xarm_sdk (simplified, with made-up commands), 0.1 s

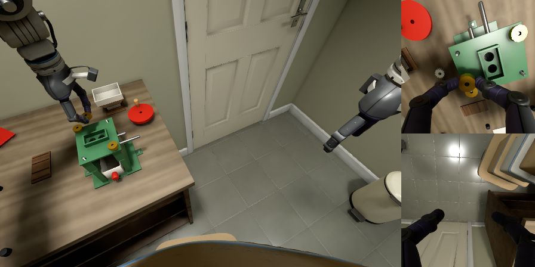R 270 -335 256, 0 0 -100, -35 94 0, 69, tips 0 -43 146, 0 42 147. L 467 261 195, -1 0 -100, -100 -5 1, 17, tips 0 16 145, 0 -18 146. Base. Camera 90 -10 571, 59 -7 -80, -13 -99 0
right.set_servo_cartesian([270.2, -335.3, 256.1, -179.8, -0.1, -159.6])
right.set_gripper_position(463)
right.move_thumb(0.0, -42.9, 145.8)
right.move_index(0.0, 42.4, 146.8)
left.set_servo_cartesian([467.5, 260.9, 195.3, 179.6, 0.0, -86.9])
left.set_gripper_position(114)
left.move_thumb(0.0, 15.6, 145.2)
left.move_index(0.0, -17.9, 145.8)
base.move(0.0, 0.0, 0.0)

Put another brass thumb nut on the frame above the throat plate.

right.set_servo_cartesian([270.5, -336.1, 255.8, -179.8, 0.0, -159.6])
right.set_gripper_position(462)
right.move_index(0.0, 42.1, 146.8)
left.set_servo_cartesian([484.3, 232.7, 192.2, 180.1, -0.1, -80.9])
left.set_gripper_position(15)
left.move_thumb(0.0, -12.5, 130.1)
left.move_index(0.0, 24.9, 117.9)
base.move(0.1, -0.1, 0.0)
